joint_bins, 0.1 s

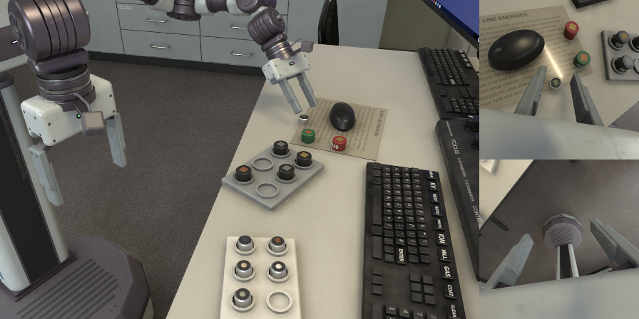R joints 117 16 -111 97 -74 24 169, 513 -86 178, 0 0 -100, 0 -100 0, 104. L joints 9 64 3 91 -58 -11 65, 556 492 47, 69 -18 -70, -26 -97 -1, 42. Torso joints 688. Camera 1004 -356 579, -50 64 -59, 79 61 0

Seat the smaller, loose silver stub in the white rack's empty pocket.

128 128 128 128 128 128 128 255 126 126 128 127 131 128 125 103 128
